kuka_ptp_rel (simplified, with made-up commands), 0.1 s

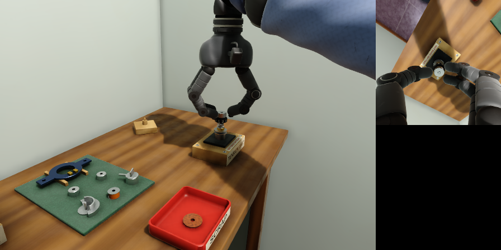R joints 20 -9 -4 89 -20 -110 -48, 789 -70 93, 1 0 -100, 28 96 1, 23, tips 0 -23 158, 15 22 160, -15 22 160. Torso joints 930. Base. Camera 287 188 289, 88 -31 -37, -33 -94 1

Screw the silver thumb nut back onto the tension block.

PTP_REL {A1 -0.08, A2 0.00, A3 0.06, A4 0.12, A5 -0.17, A6 0.14, A7 -9.12}
GRIP(22.9)
